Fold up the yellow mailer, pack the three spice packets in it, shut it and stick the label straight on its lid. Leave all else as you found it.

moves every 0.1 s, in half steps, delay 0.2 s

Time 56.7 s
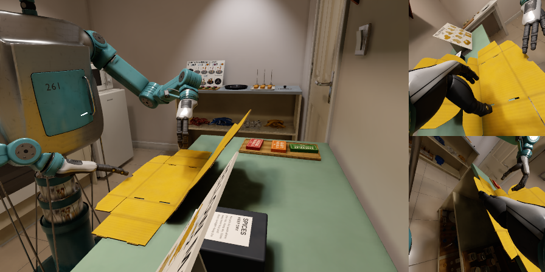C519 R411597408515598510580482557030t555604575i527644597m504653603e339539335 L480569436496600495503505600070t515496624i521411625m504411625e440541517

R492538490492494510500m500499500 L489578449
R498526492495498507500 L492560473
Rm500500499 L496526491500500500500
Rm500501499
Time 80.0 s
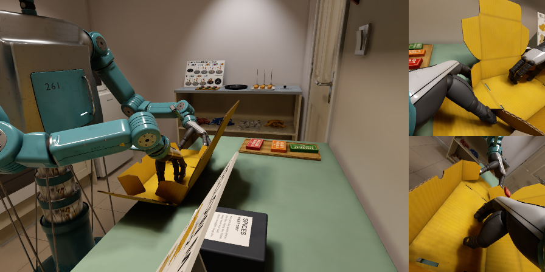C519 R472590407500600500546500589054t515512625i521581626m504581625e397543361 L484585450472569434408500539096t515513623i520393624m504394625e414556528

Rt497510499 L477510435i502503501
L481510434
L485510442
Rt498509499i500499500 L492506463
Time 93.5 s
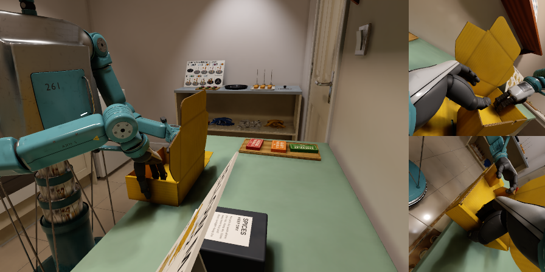C519 R462587390508597479535517592027t515528624i521571625m504570625e387545353 L475576433472511405406514530048t520483624i521419625m506420625e404562516

R502500500t500498500 L502502500500500500500
hold
Lt496504500
R500502500i500498499
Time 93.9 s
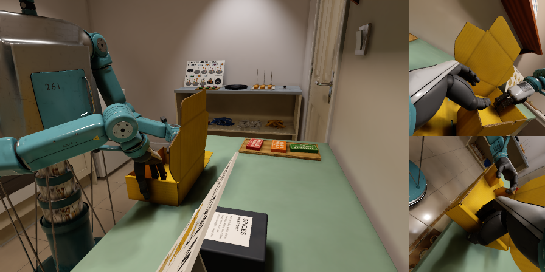C519 R462587390508597479535518592033t515523624i522571626m504571626e387545353 L476576433472512405406515530049t518484624i521419625m505420625e404562516

Rm500500499
hold
R500502500 L499514504498500502500
R498502500i499499500 L497522507499500504500
L495522507
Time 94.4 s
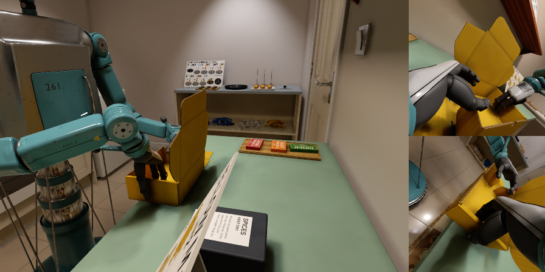C519 R462587390508597479535517592033t515523624i522570625m504571625e387545353 L476576433472511405406515530050t518485624i521419625m505420625e404562516

hold
hold
hold
R500502498504500499500t500503500m500498501
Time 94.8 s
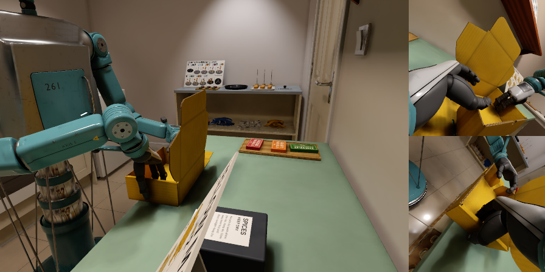C519 R462587390508597479535517592033t515523624i521571625m504571625e387545353 L476576434472510405406514530049t521483624i521419625m506419625e404562516

R500502498508500498500t500505500m500496500
R501504496510498498500i501499500m500501500 L497518503499498504500
R501504494510498498500t500504500m500501500
R498502492515498495500t500504500m500501500
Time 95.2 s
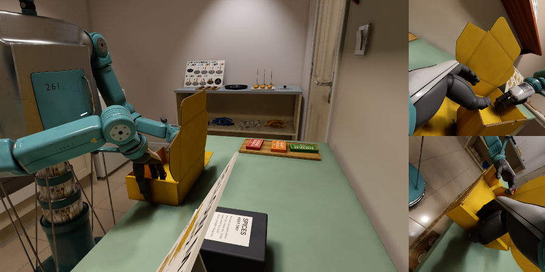C519 R461587390509598482535514593029t515526624i521570625m504570626e386545352 L476576434472511405406514530049t521483624i521419625m506419625e404562516

R498502490523496493500t500504500
R500502490527496492500t500504500i500499500
R500502490526496490500
R500500490526498490500t499501500
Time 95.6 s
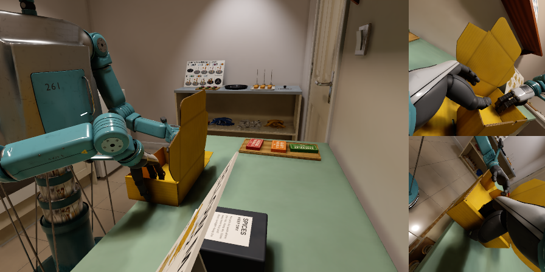C519 R461587389513599496532500595026t516531624i521572626m504572626e383546351 L475576434472510404405514529049t521483624i521419625m506419625e403562516

R500500490526498490500t500511496i499489497m500495498
R500500492526496490500t502523491i499481495m500490497
R500500492525496490500t504531485i499475491m501487495
R501500494519496494500
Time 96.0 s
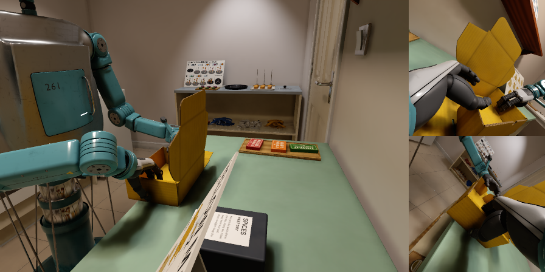C519 R461587388520597515530479593021t515535623i521571626m504571625e378548350 L475576434472510404405514529049t521483624i521419625m506419625e403562516

R501498496516498497500t504527487i499476492m500487496
R502496498521496493500t503525488m500490497
R502496500528496490500t503523488 L498518502
R502494498523496491500t503525487i499486495
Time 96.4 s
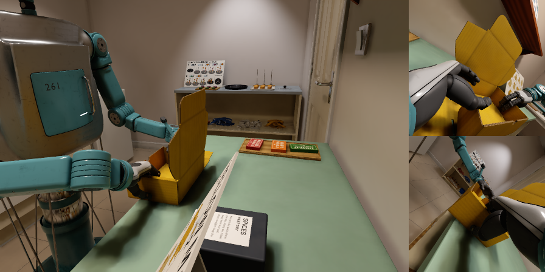C519 R461587387524593529526465590005t516542621i521561623m504562623e376549351 L475576434472510404405514529049t521483624i521419625m506419625e403562516

R500494500
R500494500t504528486i499487496m500497499
hold
R500496500508498498500t503524488i500489497m500498499
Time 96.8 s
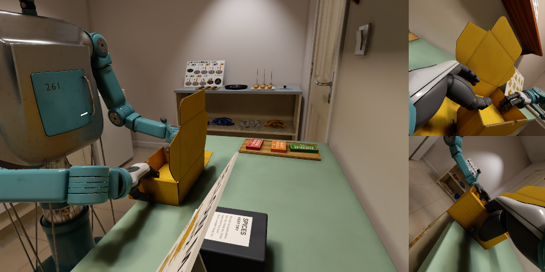C519 R461587387527589537524456587007t515539622i521560623m504561623e376550352 L476576434472510404405514529049t521483624i521419625m506419625e403562516

R500502500t502520491i500492498m500500499
R500510500t502517493i500494499m500501500
R500518498t501515494i500496499
R498524498t501513495
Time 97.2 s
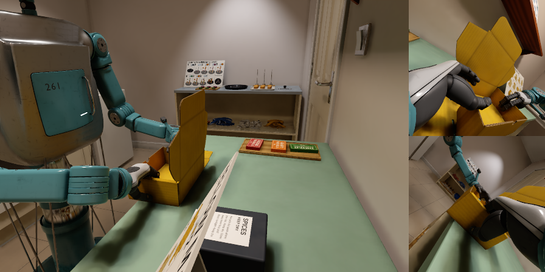C519 R461588387527589537524456587008t515539622i521561623m504562623e376550352 L476576434472510404405514529049t521483624i521419625m506419625e403562516

R498524498t501511496m500501500
Rt500510497i499493499
Rt501510497i499492499
Rt501509497
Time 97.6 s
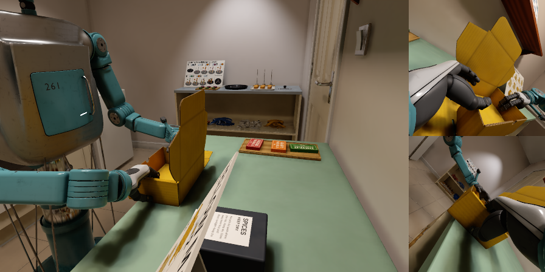C519 R461588387527588538524455586010t516540622i521565624m504564623e377550353 L475576434472510404405514529049t521483624i521419625m506419625e403562516

Rt501508498i500492499
R498524500t501505499i500493499m500501501
Rt501504499i500494499m500502501
R498526498t500503500i500495499
R498528498t500502500
Rt500501500i500495499
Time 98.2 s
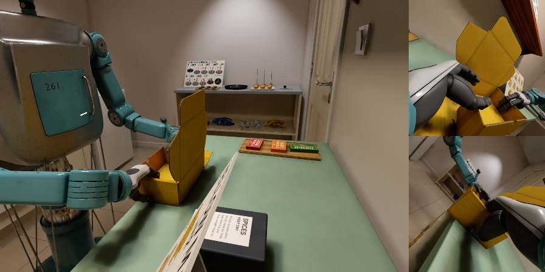C519 R461588387527588539524455586012t516539622i521567625m504565624e377550353 L475576434472510404405514529049t521483624i521419625m506419625e403562516

Ri500495500m500501500
R498526498
Rt500501500
L504502499500500500500
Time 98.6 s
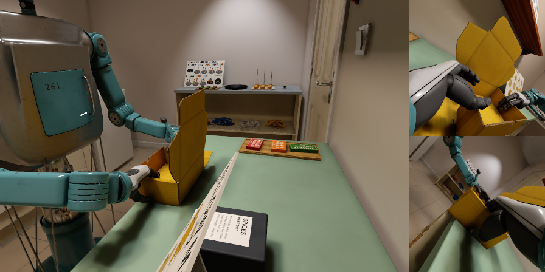C519 R461589387527588540523454586015t515538622i521569625m504566624e377550353 L475576434472510404405514529049t521483624i521419625m506419625e403562516

hold
hold
hold
L502502500500500500500
